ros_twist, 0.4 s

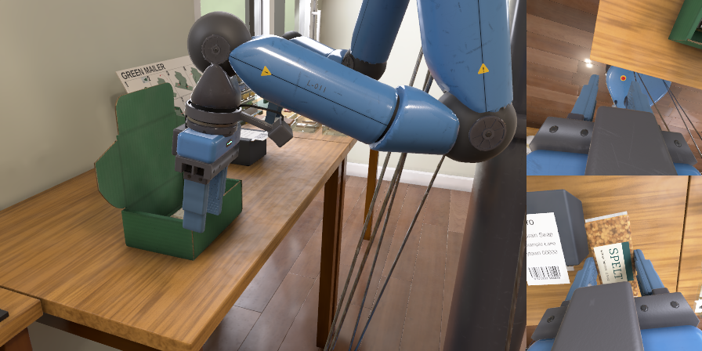R 447 -526 101, 25 -2 -97, 0 -100 2, 57. L 309 275 167, 15 0 -99, 0 -100 0, 45. Base. Camera 60 785 439, 28 -89 -36, -95 -30 0

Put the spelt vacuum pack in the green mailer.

right_twist: {linear: {x: -0.027, y: 0.259, z: 0.081}, angular: {x: -0.05, y: -0.03, z: 0.51}}
right_gripper: {position: 0.044}
left_twist: {linear: {x: 0.000, y: 0.000, z: 0.000}, angular: {x: 0.00, y: 0.00, z: 0.00}}
left_gripper: {position: 0.045}
cmd_vel: {linear: {x: 0.000, y: 0.000}, angular: {z: 0.000}}
